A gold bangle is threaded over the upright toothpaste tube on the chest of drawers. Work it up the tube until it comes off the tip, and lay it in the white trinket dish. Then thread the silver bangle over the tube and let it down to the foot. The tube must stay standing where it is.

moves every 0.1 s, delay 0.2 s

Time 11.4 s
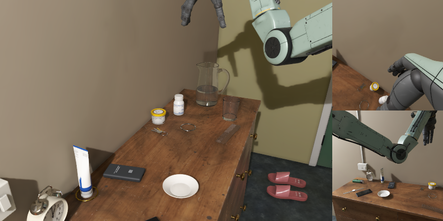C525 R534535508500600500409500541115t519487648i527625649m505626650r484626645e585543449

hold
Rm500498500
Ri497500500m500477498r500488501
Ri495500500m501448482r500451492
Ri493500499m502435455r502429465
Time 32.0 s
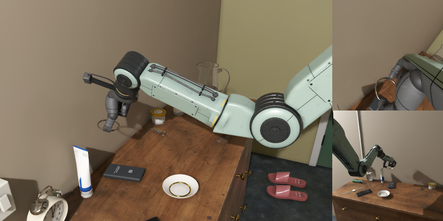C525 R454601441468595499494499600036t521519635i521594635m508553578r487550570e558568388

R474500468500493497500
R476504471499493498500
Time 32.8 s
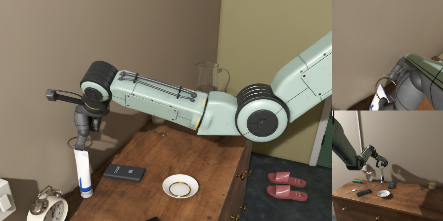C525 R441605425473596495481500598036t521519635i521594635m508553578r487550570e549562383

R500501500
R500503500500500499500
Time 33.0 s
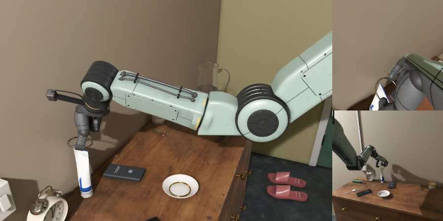C525 R440605424473596495481500598036t521519635i521594635m508553578r487550570e549562382

R500506500501500498500
R499508499501500498500
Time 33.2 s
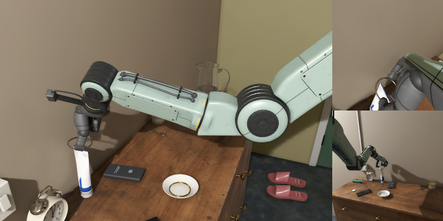C525 R440606425474596495481500598036t521519635i521594635m508553578r487550570e549562383

R498511499500500498500
R498512500500500500500
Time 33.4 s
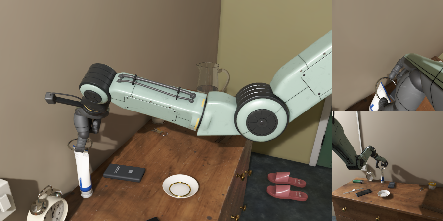C525 R440608424476597495481500598036t521519635i521594635m508553578r487550570e549561382

R500513500500500502500t501505499i500494499
R502515501499500505500
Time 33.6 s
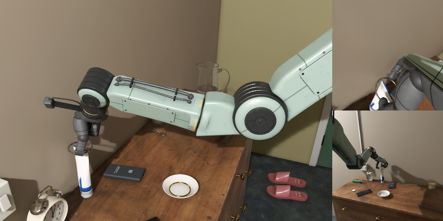C525 R440611424475597495481500598036t521519635i521594635m508553578r487550570e548561382

R502517502498500509500
R502522502498500511500
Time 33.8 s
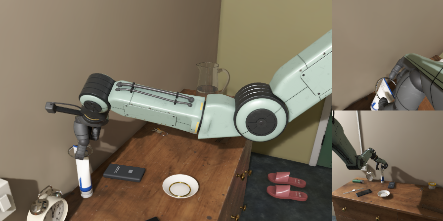C525 R440614425471596494481500598036t522519635i521594635m508553578r487550570e550563382

R503526501498500512500
R503530500498500512500
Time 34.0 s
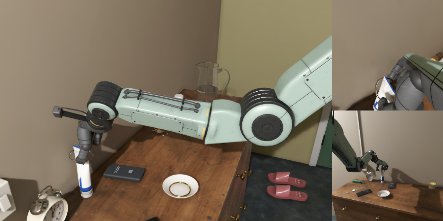C525 R440618425465593493481500598036t522519635i521594635m508553578r487550570e554566382

R503533500498500510500
R503534500499500507500
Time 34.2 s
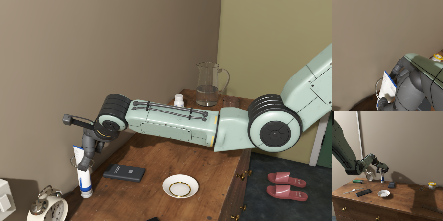C525 R440626425455589491481500598036t522519635i521594635m508553578r487550570e558570382

R503535500500500504500
R502534500
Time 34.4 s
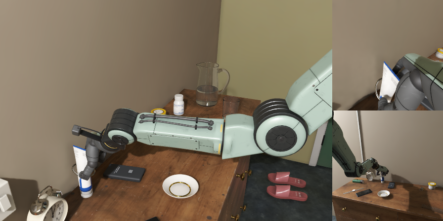C525 R441634425451587491481500598036t522519635i521594635m508553578r487550570e561571382

R502531500500500500500
R501525500
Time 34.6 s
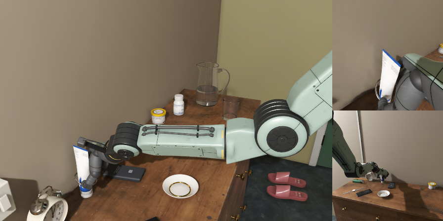C525 R441640425451587491481500598036t522519635i521594635m508553578r487550570e560570383

R501519500
R500513500
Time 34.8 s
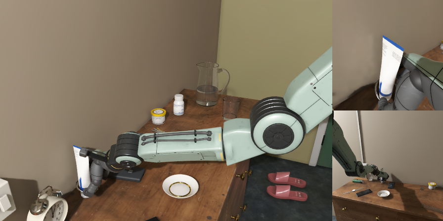C525 R441647425451587491481500598036t522519635i521594635m508553578r487550570e558569383

R500510500
R500506500t499502499i500498499r500501500
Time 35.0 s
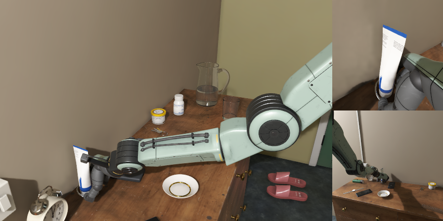C525 R441649425451587491481500598030t522522634i521590635m508553578r487550570e556567384

hold
hold
